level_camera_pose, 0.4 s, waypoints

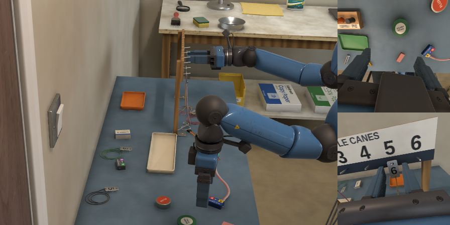R 107 734 1892, -100 5 3, 3 0 100, 36. L 122 797 1138, 0 100 0, 18 0 98, 94. Base. Camera 1737, 2 45 89, 100 -4 0
R527683723400505503503500600036 L530699535500600500518500598094 B500500500

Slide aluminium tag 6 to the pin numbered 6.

R526684723400505504504500600036
